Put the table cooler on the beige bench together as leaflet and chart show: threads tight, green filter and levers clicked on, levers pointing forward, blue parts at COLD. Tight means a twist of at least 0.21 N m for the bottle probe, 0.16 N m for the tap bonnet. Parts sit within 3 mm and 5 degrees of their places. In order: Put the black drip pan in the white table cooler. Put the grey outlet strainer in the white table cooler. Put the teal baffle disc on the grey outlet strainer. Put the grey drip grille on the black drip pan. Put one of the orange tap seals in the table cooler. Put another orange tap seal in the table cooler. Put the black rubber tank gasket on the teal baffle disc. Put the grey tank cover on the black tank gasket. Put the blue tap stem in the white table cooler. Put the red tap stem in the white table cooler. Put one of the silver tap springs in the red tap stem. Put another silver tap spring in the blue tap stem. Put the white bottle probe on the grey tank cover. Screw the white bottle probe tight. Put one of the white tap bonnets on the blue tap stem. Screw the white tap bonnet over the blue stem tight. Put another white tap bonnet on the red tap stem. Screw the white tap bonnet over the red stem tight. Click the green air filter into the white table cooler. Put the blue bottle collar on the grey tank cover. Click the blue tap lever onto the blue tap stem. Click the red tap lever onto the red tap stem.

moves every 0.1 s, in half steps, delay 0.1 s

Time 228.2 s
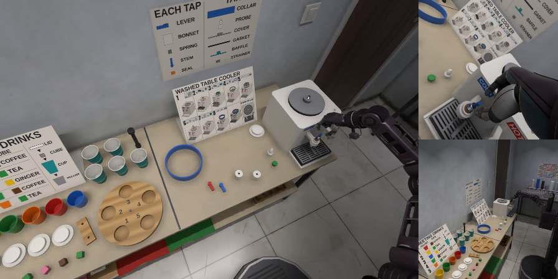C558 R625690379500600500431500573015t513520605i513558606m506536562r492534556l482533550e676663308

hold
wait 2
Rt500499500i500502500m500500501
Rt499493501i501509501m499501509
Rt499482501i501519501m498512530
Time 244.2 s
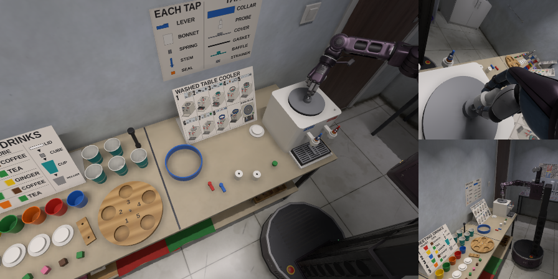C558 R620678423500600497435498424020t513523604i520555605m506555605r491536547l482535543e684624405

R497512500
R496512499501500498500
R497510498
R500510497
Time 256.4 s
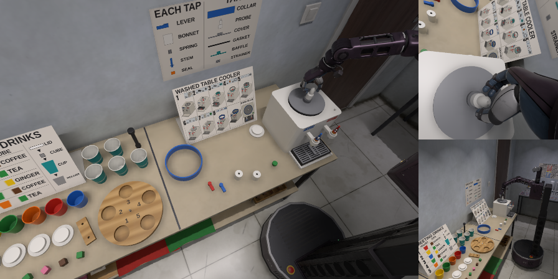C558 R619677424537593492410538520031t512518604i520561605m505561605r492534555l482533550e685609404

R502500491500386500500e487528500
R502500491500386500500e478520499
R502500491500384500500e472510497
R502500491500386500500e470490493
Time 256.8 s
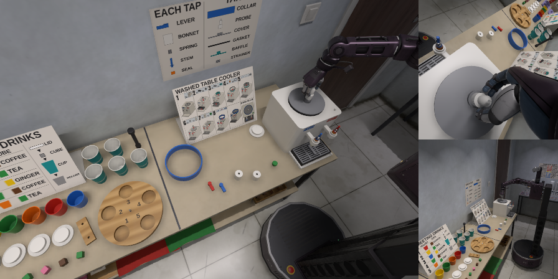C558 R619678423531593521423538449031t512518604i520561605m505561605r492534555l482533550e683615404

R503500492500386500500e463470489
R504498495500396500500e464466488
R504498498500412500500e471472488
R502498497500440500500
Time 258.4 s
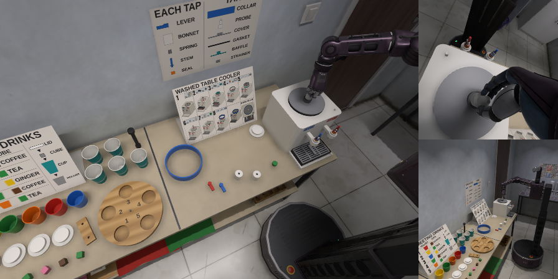C558 R619677423501593537497537407016t513524604i520552606m505553605r492534555l482533550e673609402

R496500499502544501500t500501500i500498499m499500500e507492500
R494500501500586500500t501508498i499495499m500497499r500500499
R493500502500608500500t501515496i498491498m500494497r500500498l500500498e517482501
R493500502500612500500t502518494i498490497m500491496r500500497
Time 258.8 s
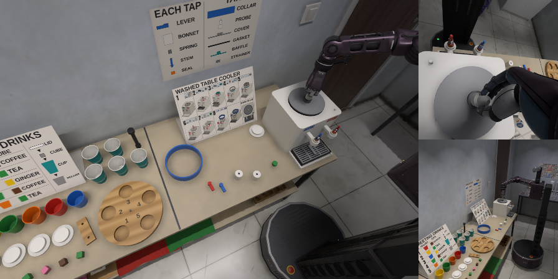C558 R619677423516593534461537416015t512525604i520551606m505552605r492534555l482533550e675608402

R495500504500614500500
R496500505500614500500t503516495r500500498l501500498e523484503
R498498503500614500500r500500498e522482501
R499498504502614501500r500500498l500500498e522484501
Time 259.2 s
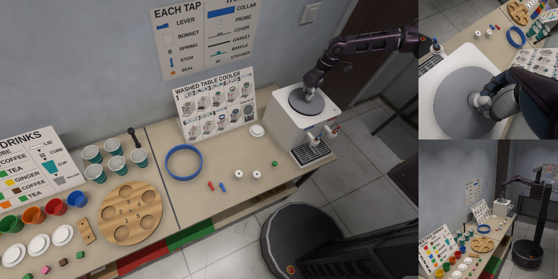C558 R619678423536593512413538469013t512525604i520550605m505552605r492534552l483533547e678604402

R499500504501612498500t503513496i498492497m500492497r500500498l500500498e516488499
R500498503501614498500t503511497i498494498m500494497r500500498e513492500
R502498504500614500500r500501498l500501498e510494500
R503500502500614500500e506494499
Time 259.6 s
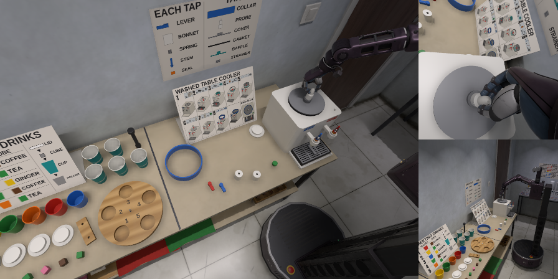C558 R619678424534593484417538541014t512525604i520551605m505552605r492533549l482533545e682602403

R504498501500614500500i499493498e498494499
R503498500500614500500e493500500
R504500498500614500500r499501499l500501499
R504500498500616500500t503513496i498492497m499493497
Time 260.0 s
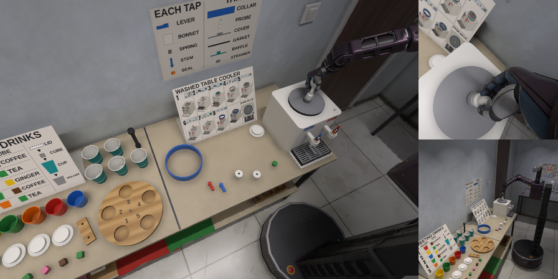C558 R619678424511593464471538588014t512525604i521550605m505552605r492534548l482534543e682601402

R505498496498614499500t503515495m499492497
R504498495498614499500r500501499
R505498494500614500500t504515495m500493497e469494491
R503498492501612498500t504517495i498491497m500492497e467494490
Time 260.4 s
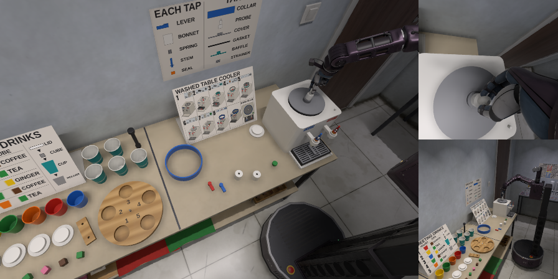C558 R620678424486593465534538586013t511525604i520550605m505552605r491535547l482535543e678600402

R503498492500596500500e475498493
R500500493498576499500
R499500494500544500500
R498500496500518500500t504514495i498492497m500493497
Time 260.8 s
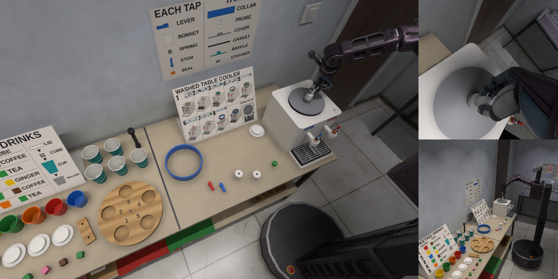C558 R620678424467593483583537542013t512525604i520550605m505552605r491536547l482535543e673600400

Rt504513496
Rt504511497i499493498m500495498
Rt503511497
Rt502506499i499496499m500497499
Rt499500500i499500500m500499500
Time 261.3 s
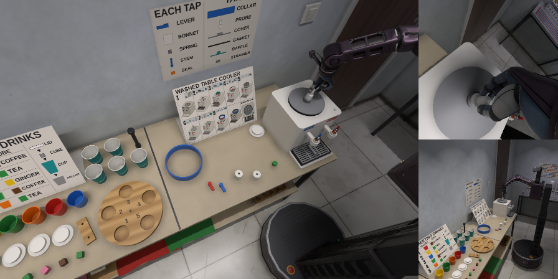C558 R620678424466593484584537539014t512524604i520551606m504552605r491536547l482535543e672600400

Rt500498500i499502500m500502500
Rt500496500i500504500m500505500
R498498499500476500500t501493500i500509500m500508500r500500501l500500501
R497498500500434500500t501495500i500510499r500497503l501498502
R496498502500400500500i500506500r500498505l500498504e524496505
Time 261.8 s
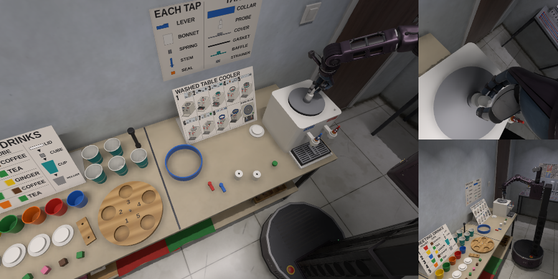C558 R620678424468593480579537548026t512519605i520558606m504558605r491536547l482535543e673600400

R494500501500388500500i500501500m501501500r500499503l500499503
R494498501500386500500r500500502
R493498500500386500500r500500502l500501503e530506507
R492498497500386500500
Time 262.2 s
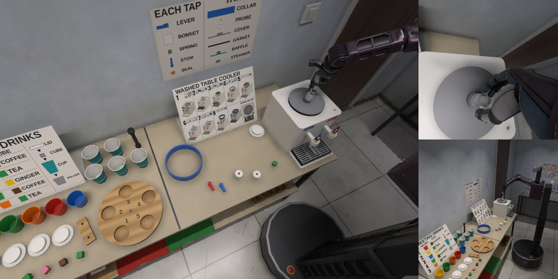C558 R620678424491593463523538590030t512518604i520561605m505560605r492534552l482533547e678601402

R492498497500386500500r500500502l500500501
R494500495500388500500r500500502l500500501e525516507
R495500494502386501500
R493500492500388500500l501500501
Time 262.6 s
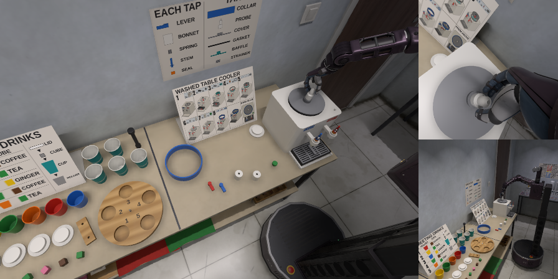C558 R619678424520593468451538579030t512517604i520561605m505560605r492533554l481534549e683603403

R496500492500386500500r500500501l501499501
R496498492500386500500e504532505
R497498490500386500500e498530503
R497498490500386500500e492530501
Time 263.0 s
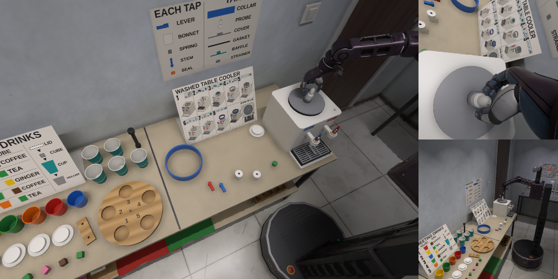C558 R619678424537593492410538520030t512517604i520561605m505560605r492533555l482533550e685609404

R500500490500386500500e487530500
R502500491500386500500e481524498
R503500492500384500500e475512496
R503500492500384500500e465488493
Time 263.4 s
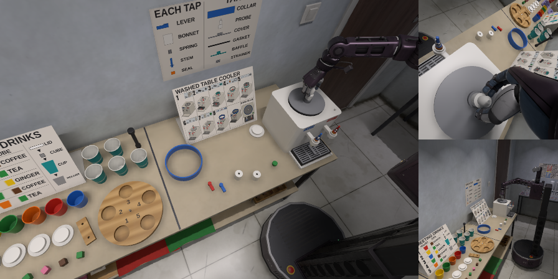C558 R619678423531593520422537449030t512517604i520561605m505560605r492533555l482533550e683615405

R503500492500386500500e460468490
R504498495502396501500e462468491
R502496497502412501500e470470490
R504498498500440500500
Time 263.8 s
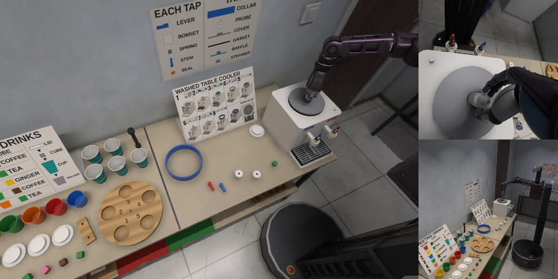C558 R619678423508593536479537410030t512517604i520561605m505560605r492533555l482533550e676611403

R502498497501472498500
R500500497
hold
hold
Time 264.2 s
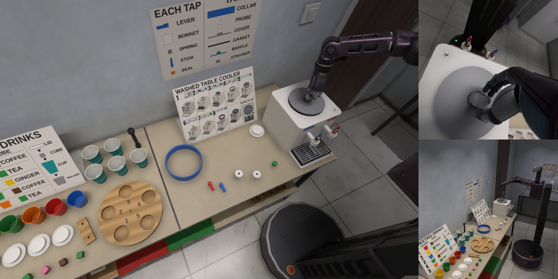C558 R619678423501593538497538407030t512517604i520561605m505560605r492533555l482533550e673609402

R500498497500500500500t500505500i500495500m500496500
hold
Rt500505500i500494500m500495500
Rt500504500i500494500m500495500
Rt500504500i500494500m500495500
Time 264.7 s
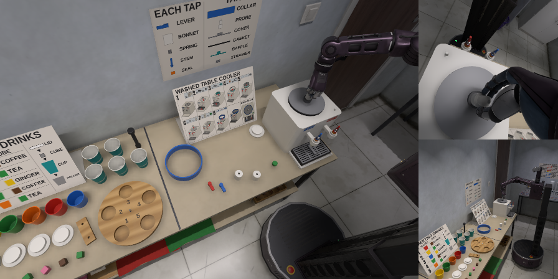C558 R619678423501593538497538407021t513522604i520556606m505556605r492533555l482533550e673609402

Rt500504500i500494500m500495500
Rt500501500i500498499m500499500
R498500499500508500500t501508498i499496498m500497498r500501499l500500499
R496500499500544500500t501515495i499493497m499494497r500500498l500500498
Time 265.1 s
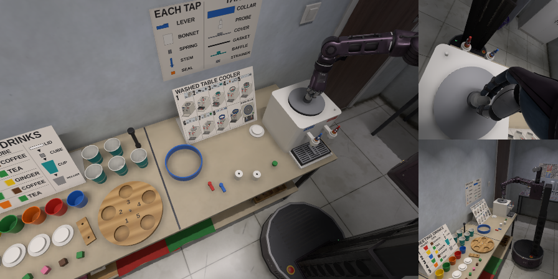C558 R619678423501593537496538407016t513524605i520552606m505553606r492533555l482533550e673609402

R493500500500586500500t502518493i498490496m499492496r500500497e513486500
R493500500500608500500t502517494i498491497l501500498
R494498501500612500500i498490497m500491496r500500498l501501498
R493498502500614500500r500500498
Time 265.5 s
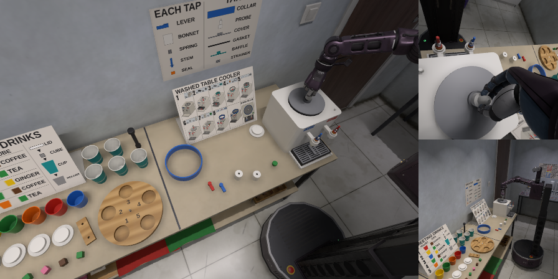C558 R619678423522593530446537425013t512526604i520551605m505553605r492534552l482533548e675607402

R495498504501614498500r500500498l500500498
R496498505501614498500e520482500
R498498503502614501500r500500498l500500498e523488503
R499498504502614501500e522490501
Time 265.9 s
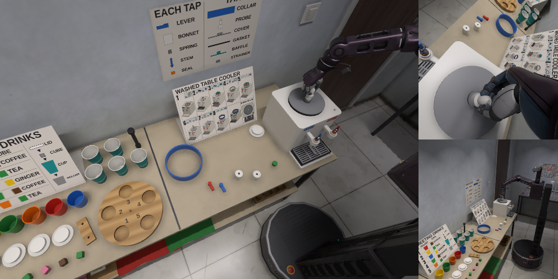C558 R619678423538593505408538487013t512526604i521551605m505553605r492533550l482533546e679604402

R500498503500612500500e513490500
R502498504498614499500t504517495r500501498l500501499e507494500
R502498504500614500500e503496500
R503498502501614498500
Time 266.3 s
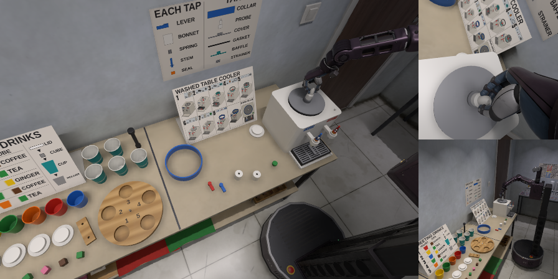C558 R619678424530593477426538556013t512526604i521551605m505552605r492534548l482534544e683602403

R504498501501614498500e491498498
R504500498498616499500
R504500498500616500500t504518494r500501499l500501499
R505500496500614500500
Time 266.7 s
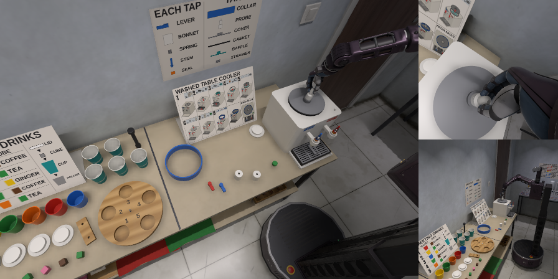C558 R620678424504593463489538592013t512526604i520550605m505552605r492534548l482535544e682601402

R504498495500614500500
R504498495498614499500e469494491
R503500492498610499500
R502500494500596500500
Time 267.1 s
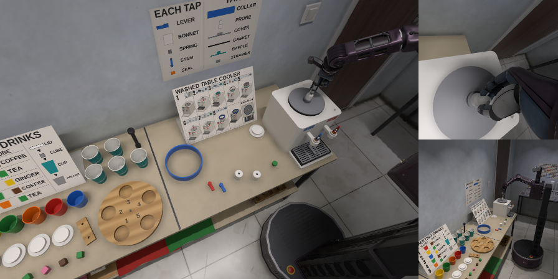C558 R620678424476593471558538572013t512526604i520550605m505552605r492535547l482536543e676600401

R500498493500576500500
R499498494500544500500
hold
R498498499499504502500
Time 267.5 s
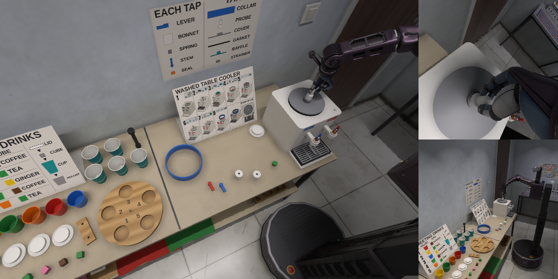C558 R620678424467593484584537541013t512526604i520550605m505552605r492535547l482536543e673601400

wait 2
Rt503509498i499495499m500496499
Rt501500500i500499500m500499500
Rt500498500i500502500m500502500
R498500499500492500500t500496500i500504500m500504500
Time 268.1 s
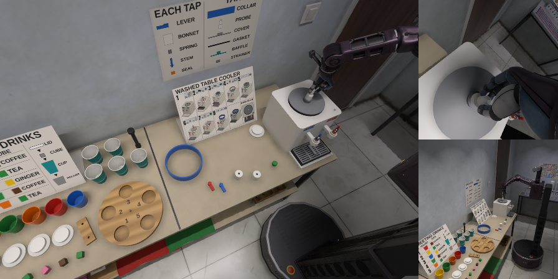C558 R620678424466593484584537539015t511524605i521551606m505552605r492535547l482536543e673601400

R498500499500456500500t501493500i500510500m500509500r500500501l500500501e506492499
R496500499500414500500i499509499m500507500r500499503l500498504
R494498501500392500500t501497499i499505499m500504500r500499506l500499503
R494498501500388500500t500499500l501498504e530502507
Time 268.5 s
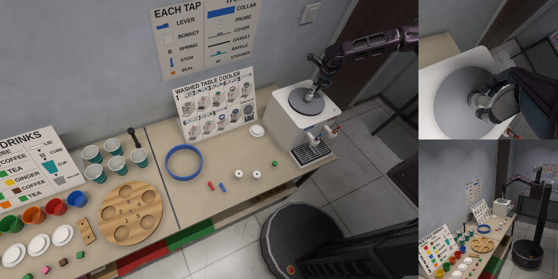C558 R620678424475593472563538568030t512518605i520560605m505560605r492534549l482534545e674600400

R494498501500386500500l500500502
R493498500500386500500r500500502
R492500497500386500500t500501500m501500500l500500501e527512508
R494500495502388501500r500500502l501499502e522512507
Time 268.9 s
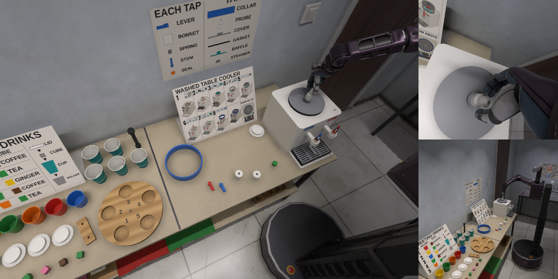C558 R619678424503593462495538592031t512517605i520561605m505561605r492534553l481534548e680602402

R493498492502388501500l501499502e522516507
R493498492500386500500e520526507
R493498492500386500500e512530507
R496500492500386500500e508532506
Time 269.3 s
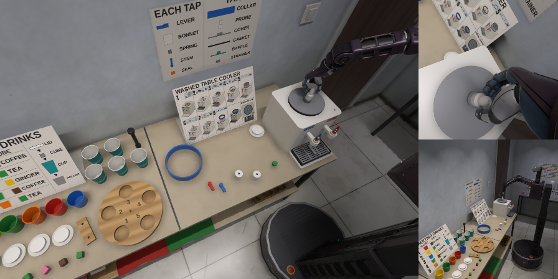C558 R619678424529593475430538561030t512518605i520561605m506561605r492534555l482533550e684605404

R497500490500386500500e501536506
R499500492500386500500e495534504
R499500492500386500500
R500498490500386500500
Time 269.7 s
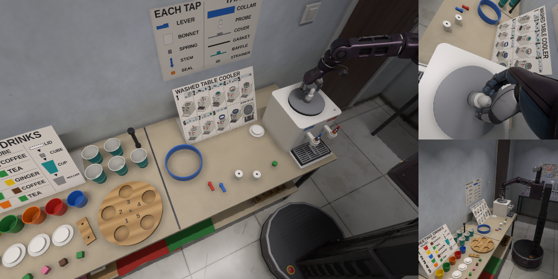C558 R619678423537593503408538492030t512518605i520561605m506561605r492534555l482533550e685612405

R502498491500386500500e480520497
R502500491500384500500e469498494
R503500492500386500500e464474490
R503498492500390500500e461462488
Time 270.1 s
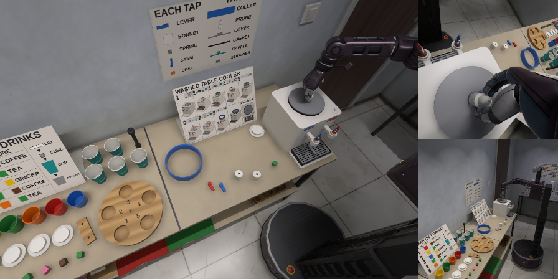C558 R619678423523593529442537428030t512518605i520561605m506561605r492534555l482533550e680615404

R504498495500404500500e466470489
R504498498500424500500e474478491
R503498500500456500500
hold
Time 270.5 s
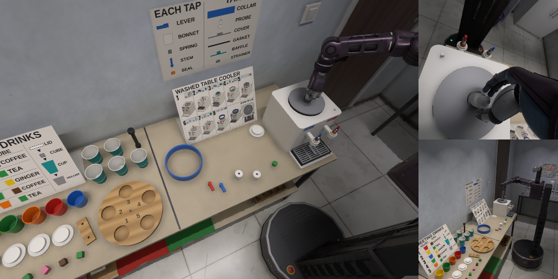C558 R619678423502593537494537407030t512518605i520561605m506561605r492534555l482533550e674609402

hold
R498500496
hold
Rt500505500i500496501m500496501
hold
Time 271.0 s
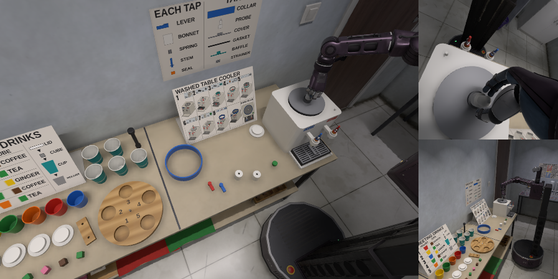C558 R619678423501593537497537407030t512518605i520561605m506561605r492534555l482533550e673609402

Rt500505500i500495500m500495500
Rt500505500i500493500m500494500
Rt500504500i500494500m500494500
Rt500499500i500494500m500494500
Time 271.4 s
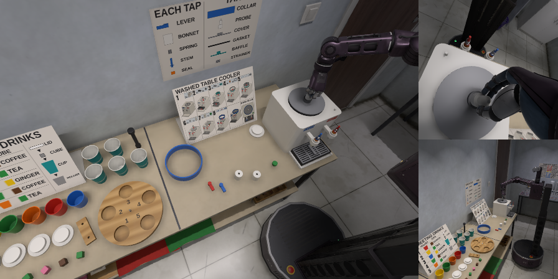C558 R619678423501593537496537407019t512524605i520555606m506555606r492534555l482533550e673609402

Rt500502499i500497499m500498499
Rt501510497i499495498m499496497
R498498499503524500500t502517495i499493497m499494496r500500497l500500498
R496498499503566500500t502520494i498491497m499491496
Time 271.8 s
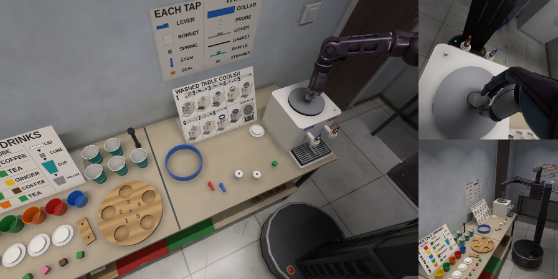C558 R619678423502593537495537407015t512525604i520552606m505552605r492534555l482533550e673609402

R494498501500598500500i498491497e516488502
R494498501500612500500t503517494r500500498l501500498
R494498501500614500500t503517494m500490496r499500498
R496498502500614500500r499500498l500500498
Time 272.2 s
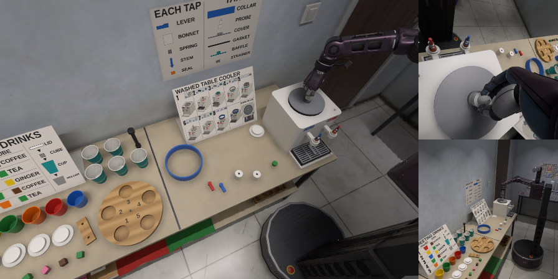C558 R619678423525593528438537431013t512526604i520551605m505552605r492534552l483533547e676607402

R496500502500614500500e522484501
R498498503501614498500i498490497r500500498l500500498e522488501
R498498503501614498500e522492501
R499500504501614498500e516488499
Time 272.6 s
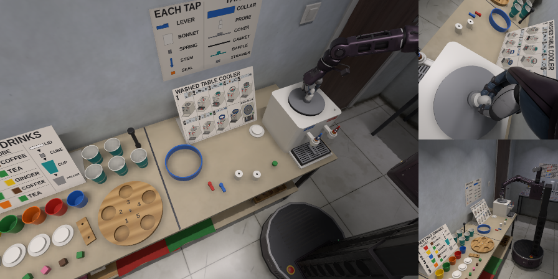C558 R619678424538593501407538496013t512526604i520551606m505552605r492534549l482533545e680604403

R500498503500614500500r500501498l500501499e510490500
R503498502500614500500e504488498
R503498502500614500500e500498500
R503498500501614498500
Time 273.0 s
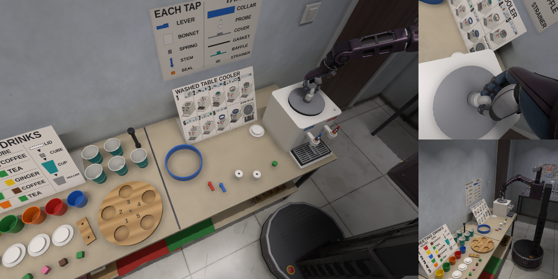C558 R619678424527593474432537564013t512526604i520551606m505552605r492535548l482534544e683602403

R503498500500614500500e488500499
R504498498498614499500
R505498496498614499500
R505498496498616499500
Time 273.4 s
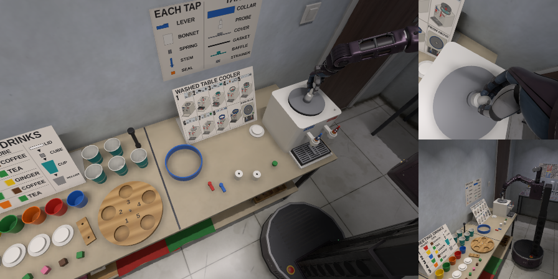C558 R620678424500593462498538593013t511526604i520551606m505552605r492535547l482534544e681601402

R504498495500614500500e469492491
R505498494500614500500
R503498492500604500500
R500498493498588499500
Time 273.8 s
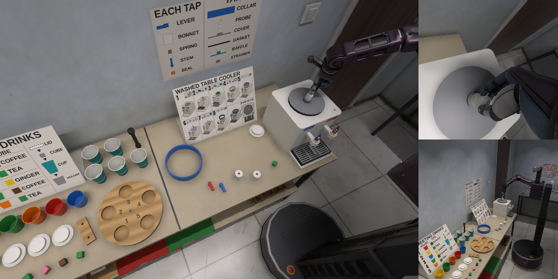C558 R620678424476593471558537572013t511526604i520551606m505552605r492535547l482534544e676600401

R499498494500560500500e484500495
R498498496500530500500
hold
R500498497499500502500
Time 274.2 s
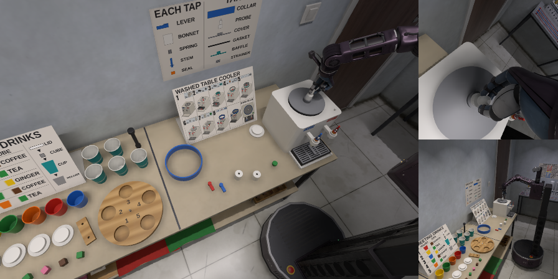C558 R620678424467593485585537539013t511526604i520551606m505552605r492535547l482534544e672600400

Rt505518494r500501499l500501499
hold
hold
hold
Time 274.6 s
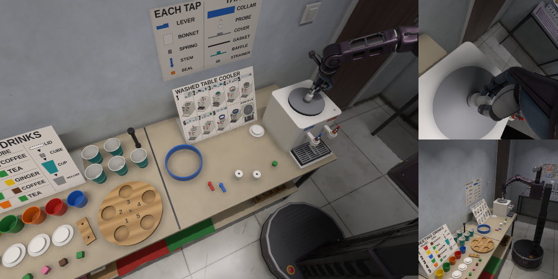C558 R620678423466593484584537539013t512526604i520551606m505552605r492535547l482535543e672600400

hold
R497496498
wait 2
Rt502509497i499495498m500495498
Rt500499500i500499500m500499500
Rt500498500i500502500m500502500
R498498499500494500500t500496500i500504500m500504500
R497498500500456500500t501490500i500512500m500511500r500500501l500500501
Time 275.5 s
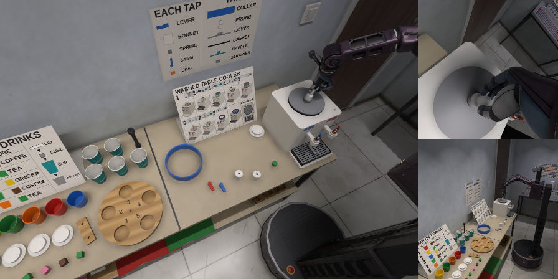C558 R620678424466593484584537539017t511524604i520553606m505554606r492535547l482535543e672600400

R497500500500414500500i500512499m500511500r500499503l501498502
R496500499500392500500i500508500m500507500r500498506l501498504e526496505
R496498499500386500500i500502500r500499505l500499503
R493498500500386500500
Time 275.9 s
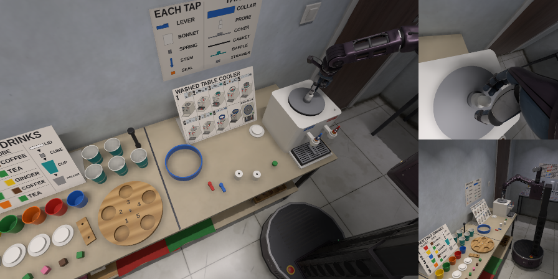C558 R620678424481593468548538579037t512515604i520565606m505564606r492534551l482533546e676600401

R493500500500388500500r500500502l500500503e527508508
R492500497502388501500r500500502
R494498495508386503500
R496498492518386509500r500500502l500500501e547510508
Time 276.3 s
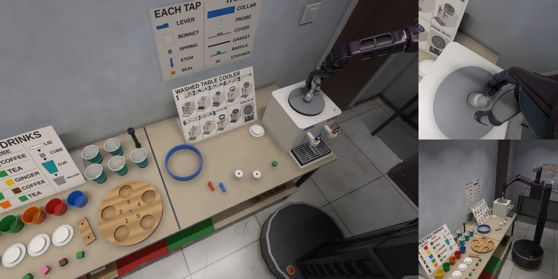C558 R619678424510593464476537590038t512514604i520564606m505564606r492534554l482533549e681602402

R500496490527388521500e560508508
R501496488527390531500e575518507
R503498490522392534500l501500501e581536506
R502506494514402528500e564558506
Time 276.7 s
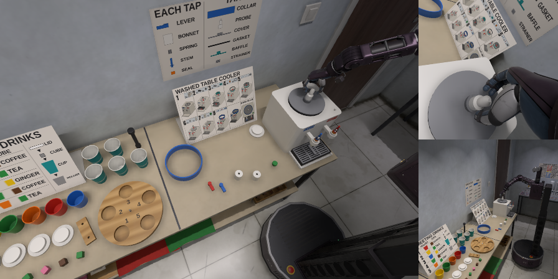C558 R619678423513599492414515549038t512514604i520564606m505564606r492534556l482533549e693604404

R501514498507412520500
R500520500502416514500
R501522498498408509500
R500524497499400504500
